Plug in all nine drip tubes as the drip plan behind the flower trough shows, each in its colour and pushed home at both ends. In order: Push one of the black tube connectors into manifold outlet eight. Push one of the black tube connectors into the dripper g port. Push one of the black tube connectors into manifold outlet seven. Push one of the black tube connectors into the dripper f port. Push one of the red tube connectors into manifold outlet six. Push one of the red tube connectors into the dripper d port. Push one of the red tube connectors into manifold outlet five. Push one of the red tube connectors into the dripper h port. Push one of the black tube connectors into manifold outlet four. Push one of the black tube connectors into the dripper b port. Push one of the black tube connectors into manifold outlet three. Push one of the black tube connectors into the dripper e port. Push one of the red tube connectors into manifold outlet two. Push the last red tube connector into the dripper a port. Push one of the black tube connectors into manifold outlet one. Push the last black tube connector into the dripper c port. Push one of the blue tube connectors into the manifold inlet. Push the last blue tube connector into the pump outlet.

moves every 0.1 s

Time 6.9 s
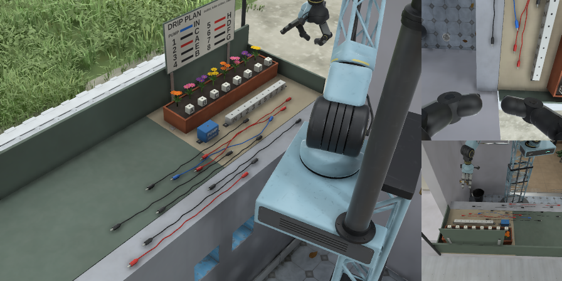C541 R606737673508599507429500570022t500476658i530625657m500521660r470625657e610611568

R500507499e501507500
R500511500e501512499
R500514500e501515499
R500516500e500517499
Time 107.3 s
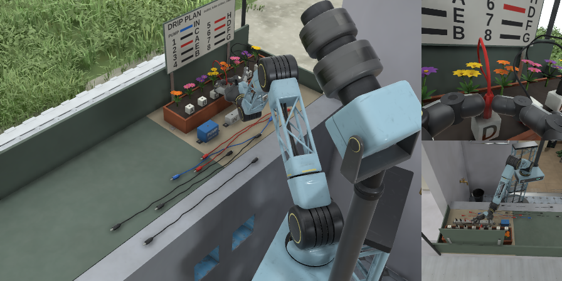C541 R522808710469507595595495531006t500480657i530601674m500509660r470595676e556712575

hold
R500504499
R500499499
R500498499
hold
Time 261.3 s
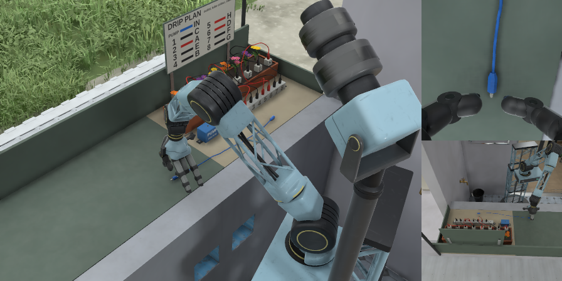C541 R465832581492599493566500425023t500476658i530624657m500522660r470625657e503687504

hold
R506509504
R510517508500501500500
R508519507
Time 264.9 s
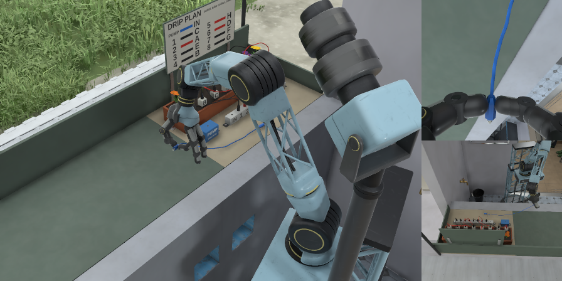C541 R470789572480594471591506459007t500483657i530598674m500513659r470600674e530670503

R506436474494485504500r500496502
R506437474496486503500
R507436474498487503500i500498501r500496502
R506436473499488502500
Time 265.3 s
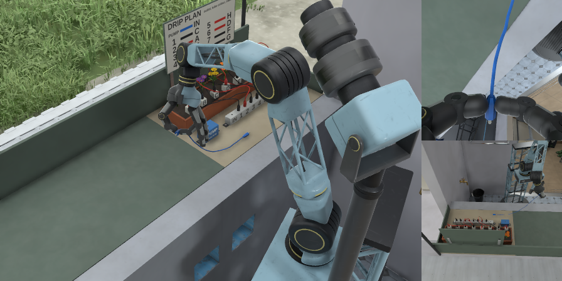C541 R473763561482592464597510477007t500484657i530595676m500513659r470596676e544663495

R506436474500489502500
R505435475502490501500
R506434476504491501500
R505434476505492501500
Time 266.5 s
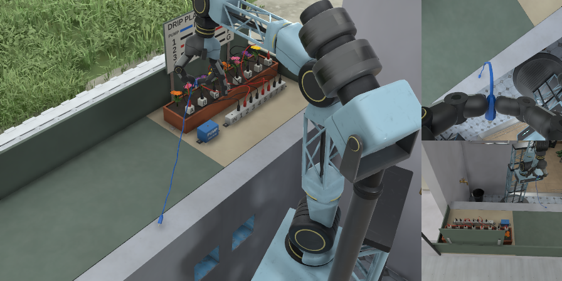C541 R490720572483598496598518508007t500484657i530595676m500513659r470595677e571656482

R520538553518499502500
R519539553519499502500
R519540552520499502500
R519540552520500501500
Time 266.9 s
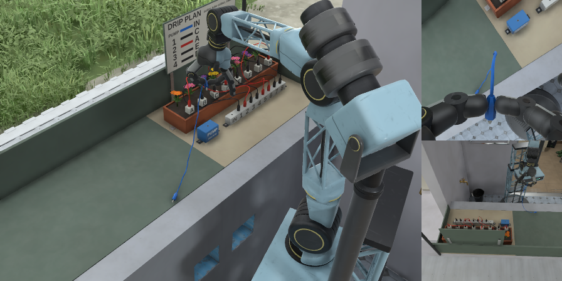C541 R498736594480596520597517515007t500484657i530595676m500513659r470595677e572656482

R519541551521501501500
R518542551521500502500
R519542550522500502500
R518542550522501502500
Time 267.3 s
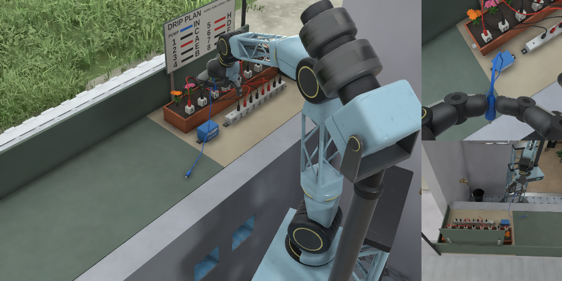C541 R506753616478586546597514520007t500484657i530595676m500513659r470595677e570657485

R517542549522501502500
R516541547521501502500
R514533537517502501500
R511522526512502501500
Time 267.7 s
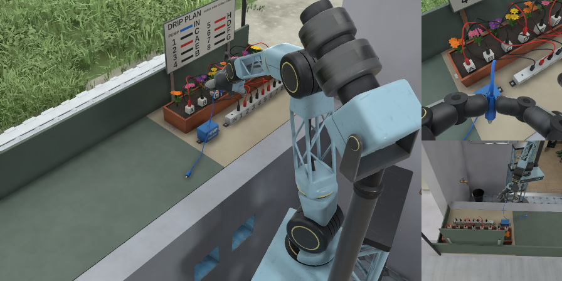C541 R512768634478572566597510522007t500484657i530595676m500513659r470595677e561659493

R508516518509501501500
R508516518509501500500
R506517518508501500500
R506517519509501501500
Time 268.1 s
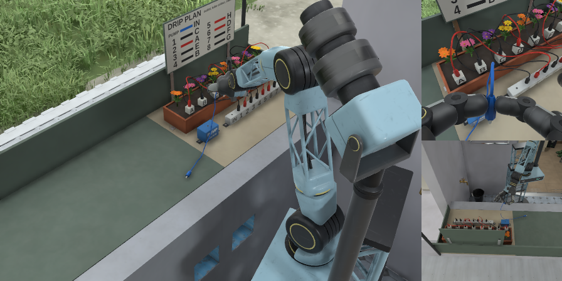C541 R515774642478564574597507522007t500484657i530595676m500513659r470595677e558661500

R510525528512501502500
R513534537516501502500e481519547
R513537540517501501500e474525553
R511535537517500501500e473529553
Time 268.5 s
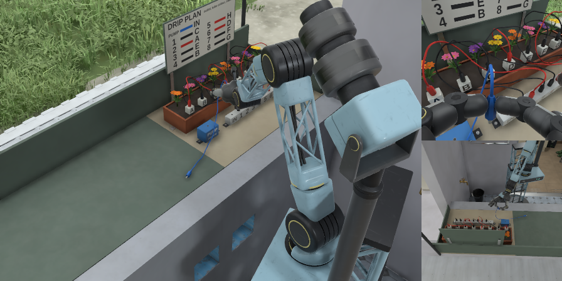C541 R520786657478546586597504522007t500484657i530595676m500513659r470595677e551668518

R512533534516501502500e478532556
R511536532516501502500e489535560
R510537531515501502500e500539563
R510538528515501502500e508543563
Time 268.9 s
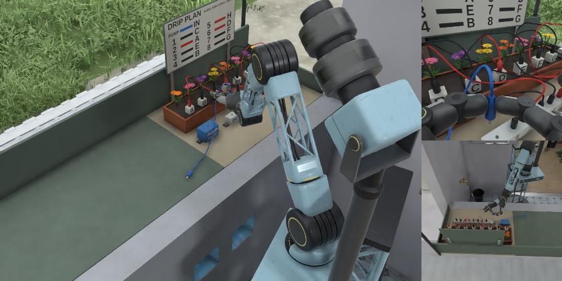C541 R525800670479527594598501522007t500484657i530595676m500513659r470595677e547681541

R508540521514501502500e514545561
R505542514513500503500e508548556
R504539508510500502500e499544544
R501533503m500475483
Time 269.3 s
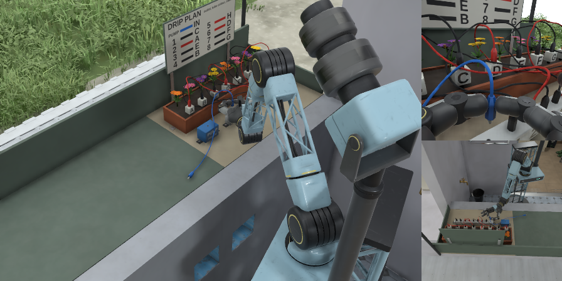C541 R527816676479512597598499521007t500484657i530595676m500513659r470595677e550700563

R500521500502500501500
R500509499
hold
hold
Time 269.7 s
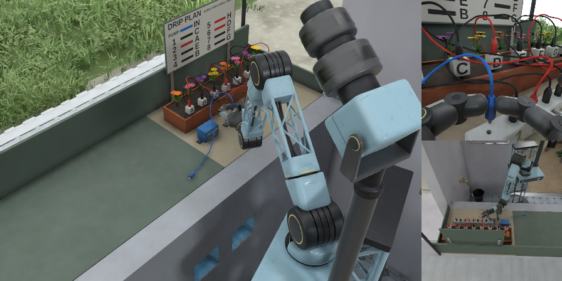C541 R527820676479511597598500521007t500484657i530595676m500513659r470595677e549705567

hold
hold
R500505499
R499509498501500500500
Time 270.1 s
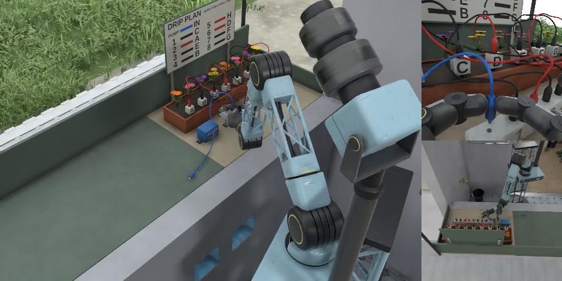C541 R527820676479511597598500521007t500484657i530595676m500513659r470595677e549705568

R499510499
R500508500
R501506500
R500506500
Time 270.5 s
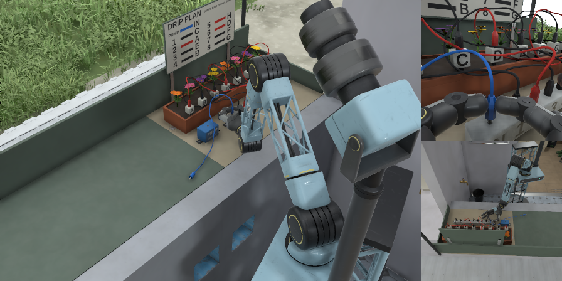C541 R527824676479510597598500521007t500484657i530595676m500513659r470595677e548708570

R499505500
R500505499
hold
hold
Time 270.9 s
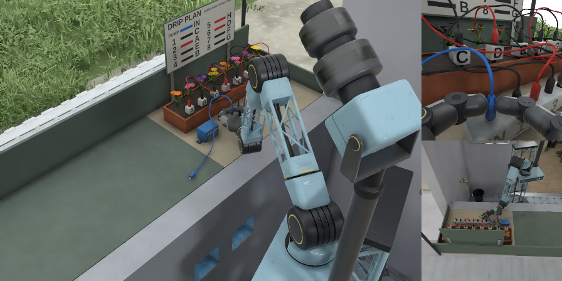C541 R527826676479510597598500521007t500484657i530595676m500513659r470595677e548710571

hold
hold
R499504500
R499507500
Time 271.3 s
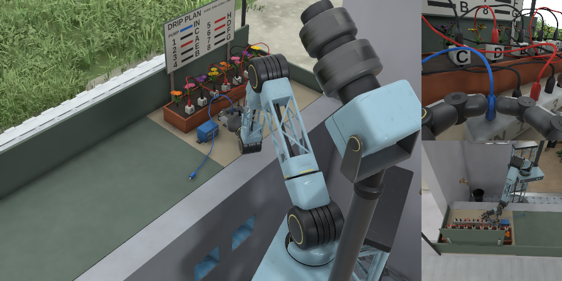C541 R527826676479509597598500521007t500484657i530595676m500513659r470595677e548710571

R500509500
R500511500
R500512499
R500510500
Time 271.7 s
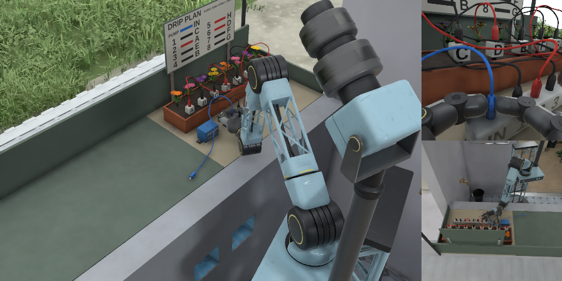C541 R527827676479509597598500521006t500484657i530595676m500513659r470595677e548711572

hold
hold
hold
R500504499
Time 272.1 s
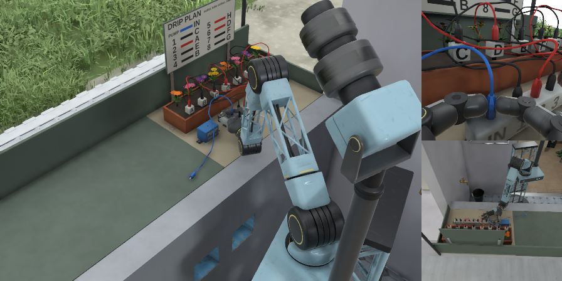C541 R527827676479509597598500521006t500484657i530595676m500513659r470595677e548711572

R500499498
R500498499
hold
hold
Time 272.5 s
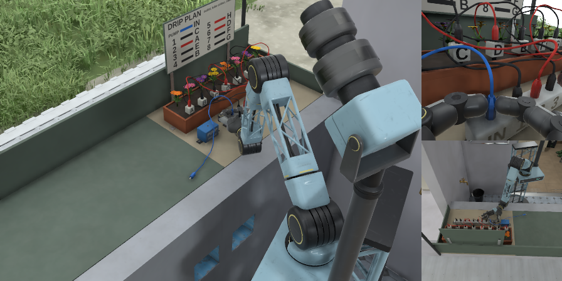C541 R527827676479510597598500521006t500484657i530595676m500513659r470595677e548711571

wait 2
R500500499
R500502499t500511493m500480488
Rt500504498m500493497
R500501499t500499500m500499500
Rm500500499
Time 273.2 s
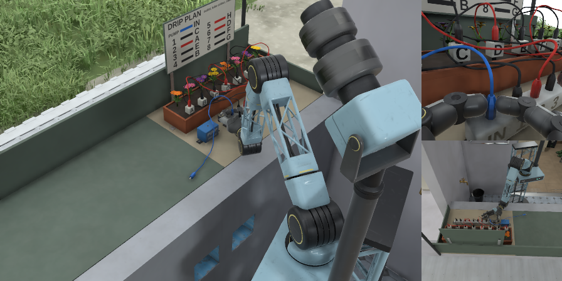C541 R527827675479510597598500521009t500482657i530595676m500515660r470595677e548711572

R500500499m500500499
R500499500t500499499m500500499
R500498498t500497499m500502499
R502495489t500493500i500510495m500506499r500510495
R504492479499500500500i500520489m500507500r500517491
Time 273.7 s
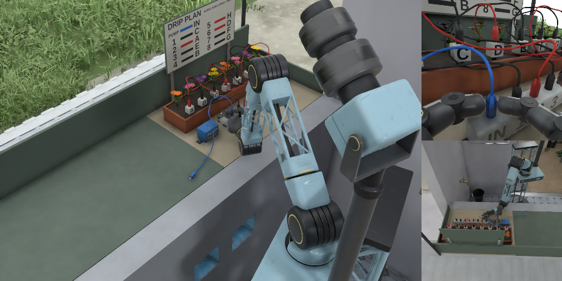C541 R527827674479510597598500521014t500479656i530596675m500517659r470596676e548709571

R507485472496500500500t500497501i500518490m500505501r500523486
R508480469492500501500i500516490m500502501r500519487
R507476473488500502500i500512491r500511492
R505476478485500502500i500510492r500508493
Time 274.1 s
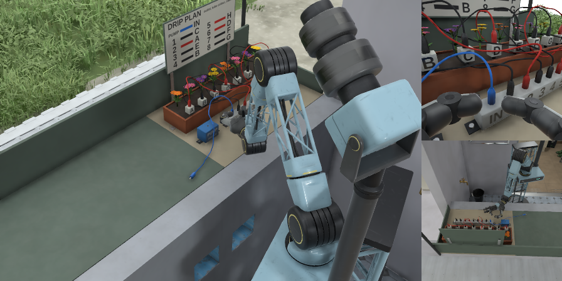C541 R530819662479519596598504521023t500476657i530617663m500522660r470620662e552696560

R504476481483500502500i500507494
R501476477481499503500
R497476474480499504500r500502498
R492480469478500504500i500501499
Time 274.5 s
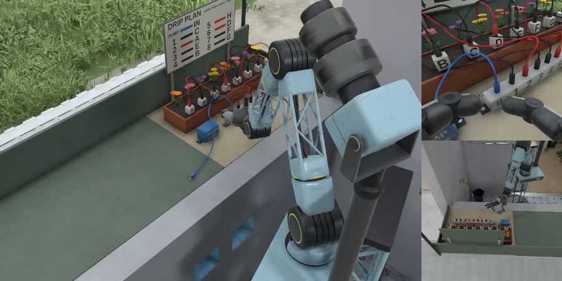C541 R530810652477542588597514519022t500476657i530624658m500522660r470624658e561678541

R485485465476501505500
R479491462476502505500
R476495461476503505500
R473498460476504505500
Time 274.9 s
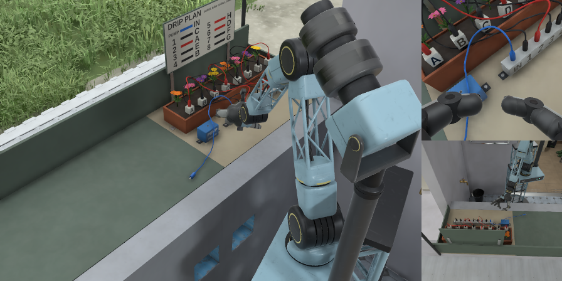C541 R522806636475566571596527509022t500476657i530624657m500522660r470624657e565667523

R471500459476505505500
R471502462479505504500
R475503468483505503500
R478504472485505502500
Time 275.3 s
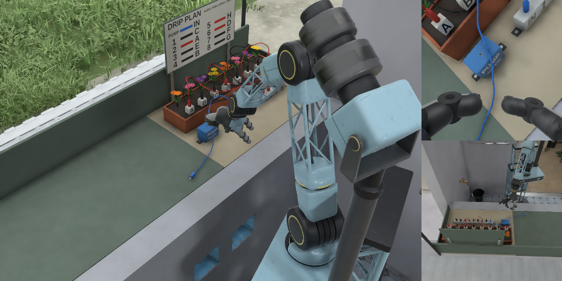C541 R511807620475582552594534493022t500476657i530624657m500522660r470624657e562664514

R479504474486506501500e483500490
R478504475486506500500
R479505475487506499500
R479505474487506499500
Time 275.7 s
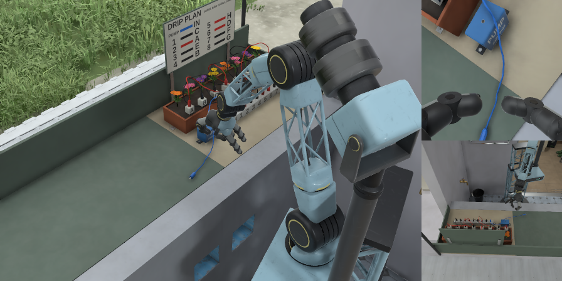C541 R502809609478590537592532478022t500476657i530624657m500522660r470624657e555664510

R475508469485507498500
R470510463483508497500
R466515459481509496500
R465522457480509494500e470514512
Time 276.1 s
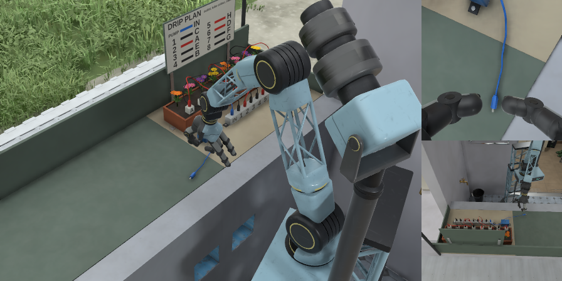C541 R491813593484597518589521460022t500476657i530624657m500522660r470624657e545666509

R472531466480508493500
R481539479482507494500
R490538490487505496500
R496531497492502497500
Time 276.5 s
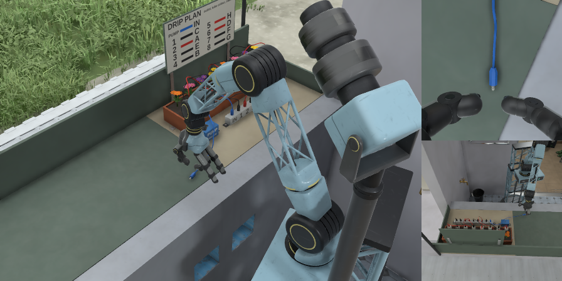C541 R482827583494600495585502448022t500476657i530624657m500522660r470624657e532675520

R500518500496501499500
hold
hold
R500500499
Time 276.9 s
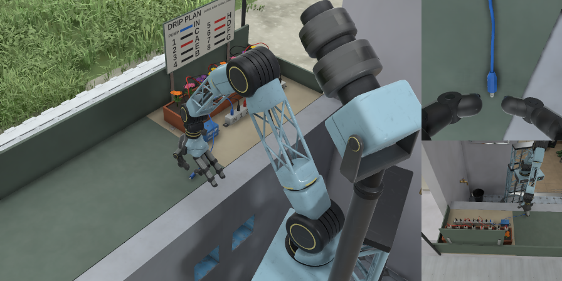C541 R482832582495599491585500447022t500476657i530624657m500522660r470624657e530678523

hold
hold
R504508506500496500500
R507516512500494500500
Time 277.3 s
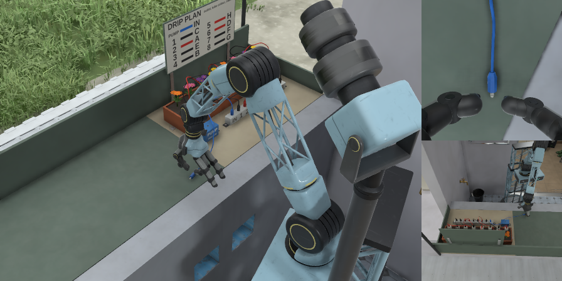C541 R483833583495599491586500449022t500476657i530624657m500522660r470624657e529679524

R505519510500495500500
R502514504
R500510500
R500508500
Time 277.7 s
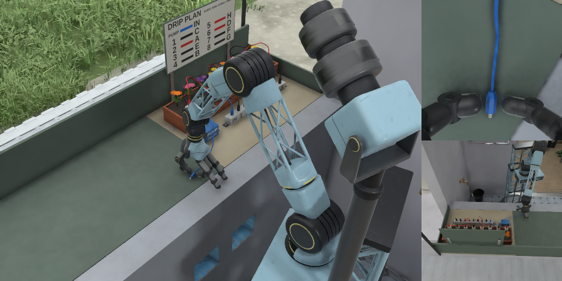C541 R484840585495599491588500453022t500476657i530624657m500522660r470624657e527682529

R500506500
R500504499
R500502500
hold
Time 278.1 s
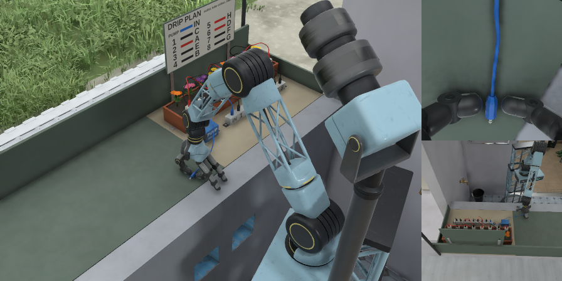C541 R484841586495599491588500452022t500476657i530624657m500522659r470624657e527683530

Rt500503501m500497501
R500501500t500505501m500496501
hold
Rt500504500m500495500
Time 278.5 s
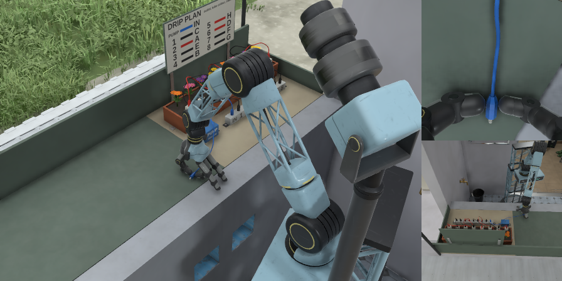C541 R484841586495599491588500452014t500480658i530624657m500518660r470624657e527683530

Rt500503500m500495500
Rt500503500m500495500
Rt500501499m500496498
Rt500507495i500495504m500487492r500494505
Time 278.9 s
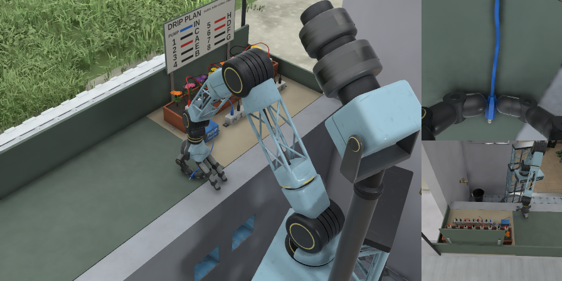C541 R484841586495599491588500452010t500482658i530624657m500515660r470624657e527683530

Rt500513491i500493506m500478485r500493506
Rt500515491i500493506m500476484r500493506
Rt500515491i500492506m500476485r500492506
Rt500515492r500492506
